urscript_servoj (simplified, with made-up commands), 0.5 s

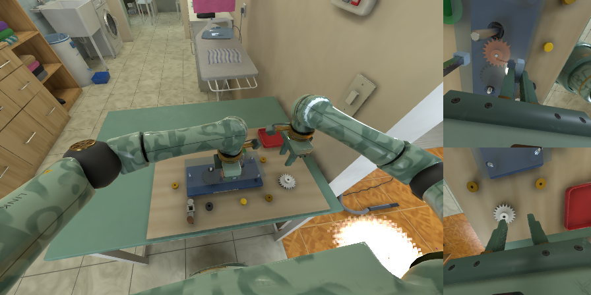R joints 43 53 -44 111 105 -123 -2, 423 -299 127, 1 0 -100, 100 -2 1, 38. L joints 74 -3 -90 80 103 -106 26, 399 -84 104, -1 1 -100, -100 2 1, 11. Torso joints 371. Base. Head -10 51. Camera 130 -14 602, 62 -11 -78, -18 -98 0
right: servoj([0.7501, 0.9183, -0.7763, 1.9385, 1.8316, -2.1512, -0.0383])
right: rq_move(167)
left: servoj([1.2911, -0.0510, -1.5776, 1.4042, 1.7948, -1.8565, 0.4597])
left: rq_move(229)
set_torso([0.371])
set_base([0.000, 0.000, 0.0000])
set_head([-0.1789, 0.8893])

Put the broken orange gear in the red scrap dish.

right: servoj([0.7525, 0.9129, -0.7811, 1.9387, 1.8297, -2.1533, -0.0317])
left: servoj([1.4939, 0.0122, -1.5299, 1.5466, 2.0507, -1.9736, 0.5805])
left: rq_move(255)
set_base([0.000, 0.000, -0.0001])
set_head([-0.1803, 0.8893])
